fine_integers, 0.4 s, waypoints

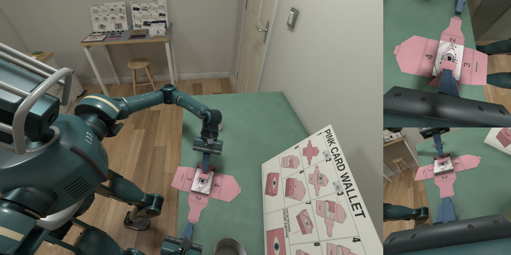R 459 -54 15, 4 87 -49, 100 -5 -1, 0. L 472 168 38, -3 -54 -84, -100 6 0, 0. Base. Camera 545 -242 680, -19 69 -70, 97 22 -6
45883,-5420,1463,-16223,-15417,-9351,0,47228,16750,3793,18285,-19483,5477,0,0,0,0

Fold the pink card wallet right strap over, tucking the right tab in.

45897,-5381,1240,-16243,-15454,-9352,12,47221,16590,3606,18284,-19485,5479,38,-2,-13,-5
